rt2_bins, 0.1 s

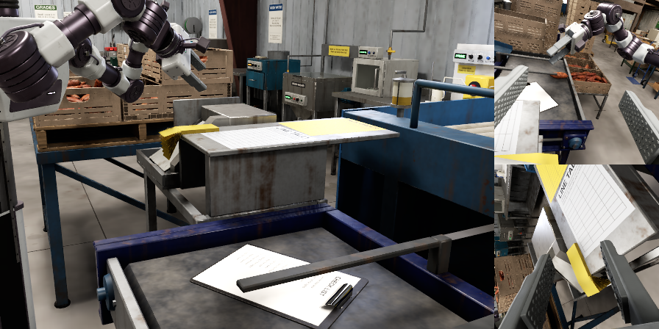R 574 69 406, 17 81 -56, 29 -59 -75, 50. L 338 300 505, 54 -84 -7, -84 -54 -3, 104. Camera 1074 -998 520, -32 91 -27, 94 34 1

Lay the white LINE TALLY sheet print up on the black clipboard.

0 130 146 122 129 141 126 132 128 128 128 128 128 128 0
